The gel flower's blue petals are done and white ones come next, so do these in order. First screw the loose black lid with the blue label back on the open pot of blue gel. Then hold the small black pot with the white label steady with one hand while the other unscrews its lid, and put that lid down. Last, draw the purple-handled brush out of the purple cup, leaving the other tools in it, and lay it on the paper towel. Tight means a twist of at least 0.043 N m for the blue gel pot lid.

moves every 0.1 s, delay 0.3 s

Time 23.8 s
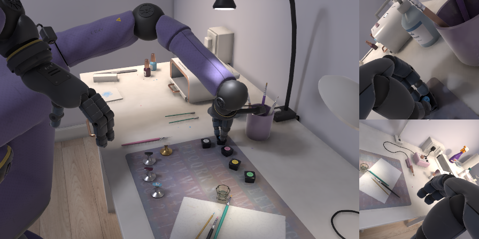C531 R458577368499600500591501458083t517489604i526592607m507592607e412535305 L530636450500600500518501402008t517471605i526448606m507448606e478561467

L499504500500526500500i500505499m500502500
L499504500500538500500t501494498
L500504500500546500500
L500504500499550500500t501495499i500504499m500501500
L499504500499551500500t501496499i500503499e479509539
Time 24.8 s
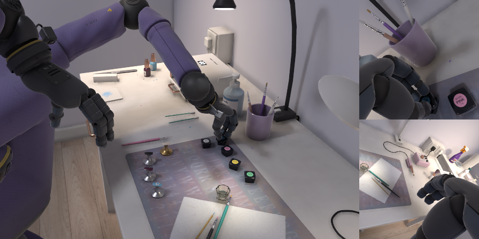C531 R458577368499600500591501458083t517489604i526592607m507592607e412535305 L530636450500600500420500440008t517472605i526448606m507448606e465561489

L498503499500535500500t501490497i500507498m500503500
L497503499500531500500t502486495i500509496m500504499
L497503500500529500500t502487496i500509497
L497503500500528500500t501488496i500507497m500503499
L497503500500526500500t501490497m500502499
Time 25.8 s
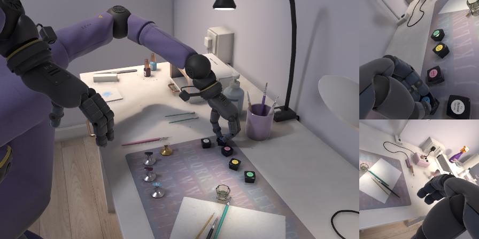C531 R458577368500600500591501458083t517489604i526592607m507592607e412535305 L530637449501600499417501556008t517472605i526448605m507448605e452573504

L498505500501501501500t500500499
L497507501i500500501
L497507501t501497500i500502500m500500501
L497508501t501492498i500504499m500501500
L497509501500507501500t502486496i500508497m500503499
L496509501500517501500t502487496
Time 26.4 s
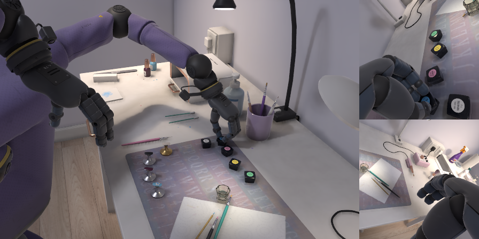C531 R458577368500600500591501458083t517489604i526592607m507592607e412535305 L530637449501600500418501558009t517472604i526448605m507448605e453572504

L496509501501522501500t501489496i500506497m500502499
L496509501501524501500t501490497i500505498
L496509501501524501500t501492498m500501500
L496508501500524501500t501491498
L496508501500524501500t501490497m500502500
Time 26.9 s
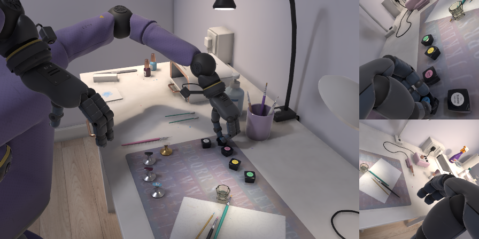C531 R458577368500600500591501458083t517489604i526592607m507592607e412535305 L531637449501600499431501573008t517472605i526448605m507448605e454572503

L496508501500524500500
L496508501500524500500t501491498
L496508501501523500500
L496508501501516501500t501493498i500505499m500501500
Lt501494498i500504499
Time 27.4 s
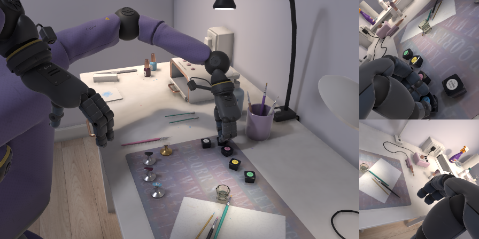C531 R458577368500600500591501458083t517489604i526592607m507592607e412535305 L530637449501600499469501595008t517472605i526448605m507448605e460572498

L496506501t501495499
L496503502i500503499
L496500502
L497498501t501496499
L497497501t500497499i500502499m500501500
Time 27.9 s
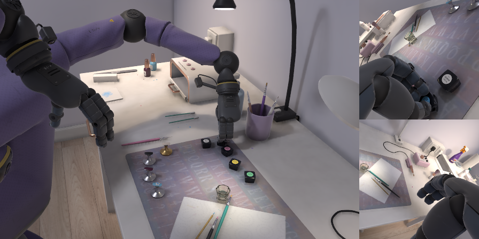C531 R458577368500600500591501458083t517489604i526592607m507592607e412535305 L530637448500600499490501600008t517472605i526448606m507448606e464572493

Lt500498499m500499500
Lt500499499i500501499
hold
Lt500497499i500503499m500501500
Rt500503501i500497500m500497500 L499498499t501494499i500505499m500502500
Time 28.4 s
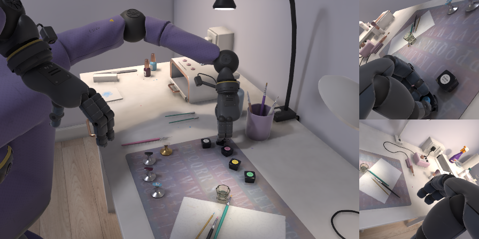C531 R458577368499600500591501458083t517489604i526592607m507592607e412535305 L530636449500600500491500600008t517471605i526448606m507448606e464572494

R500502503503499500500t500511501i500488500m500488500 Lt500498499i500501499m500499500
R502506508507498501500t500511501i500488500m500488500 L499497499t500506501i500493501m500492501
R503510513511498501500t500513500i500489500m500489500 L498496500t500514501i500487501m500487501
R504512516514497501500t500511500i500488500m500488500 L498495500t500515501i500487500m500487500
R504513518516497501500t500512500i500488500m500488500 L498494500i500492500m500492500
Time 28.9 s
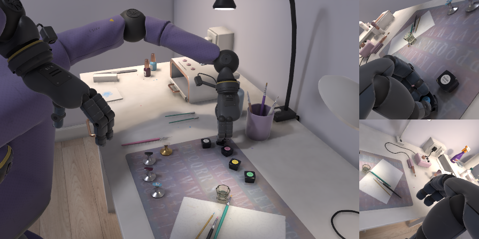C531 R459578369499600504591502459073t517496606i526585607m507585607e412535304 L530636449500600500491500600009t517471604i526447606m507447606e464572494

R504513520518497502500t500507500i500495500m500495500 L498493499
R502512521518497502500t500505500i500495500m500495500 L497492499
R502511521519497502500t500504499i500496499m500498499 L495492499
R501509520519497502500t500501500i500497500m500497500 L490494497500498499500
R500507520519497503500t500507499i500494499m500496499 L485498496500496499500
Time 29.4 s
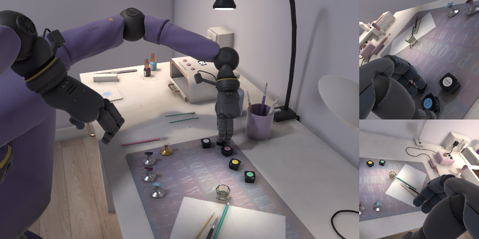C531 R461585380495595532593516467043t517511606i526570607m507570607e417544301 L529634449500600500491500600037t517486605i526433607m507433607e463571494

R499505519518498503500t500499500i500499500m500499500 L483499496500496500500
R499504518518499503500t500499500i500501500m500501500 L484499496501496500500
R498503517519499504500 L485499497501497500500
R498501516519498504500 L487499497500497500500
R498500515518499504500 L490499498
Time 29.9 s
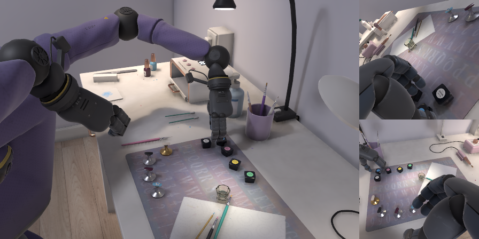C531 R462589392488578562593530479035t517515605i526565606m507565606e422558298 L524633447500600500486500599038t517486605i526433607m507433607e458572499

R497499514518499504500 L493498498500498500500
R497498509512499503500 L495498499
R498498503505500501500
hold
hold
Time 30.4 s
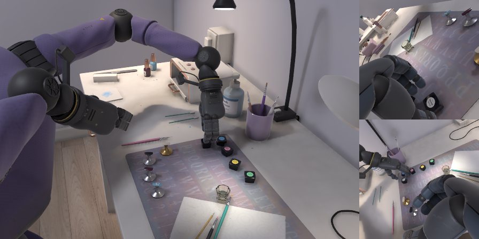C531 R461589401481552583590543494038t517514605i526567606m507567606e425572295 L519633446500600500481500598038t517486605i526433607m507433607e454575503

hold
hold
R498499499
R497498499
hold
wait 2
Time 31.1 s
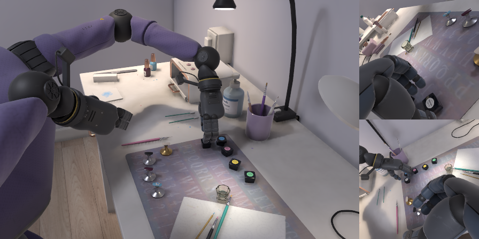C531 R461589401481550585590543494038t517514605i526567606m507567606e425574295 L519633446500600500481500598038t517486605i526433607m507433607e454575504

L498502499
L498506498
L498507499
L498506499
L498506499
L498504499
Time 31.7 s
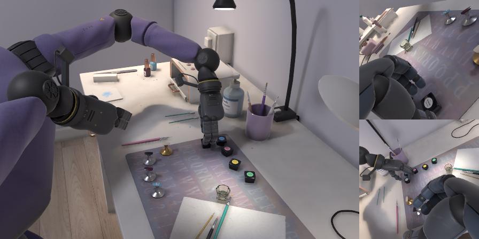C531 R460589401481550585590543494038t517514605i526567606m507567606e425574295 L519635446500600500481500598038t517486605i526433607m507433607e454575503

L499501500
hold
hold
hold
Lt500494500i500510500m500510500
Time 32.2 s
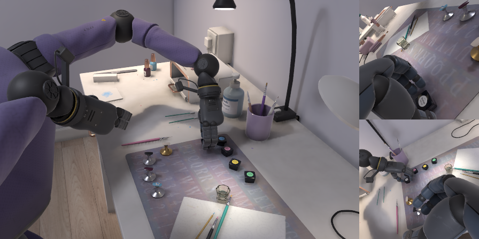C531 R461589401481550585590543494038t517514605i526567606m507567606e425574295 L518638446500600500481500598038t517486605i526433607m507433607e455575503

hold
Li500505500m500505500
Lt500496500i500503500m500503500
Lt500496500
Lt500501500i500501500m500501500
Lt500497499i500503499m500501499
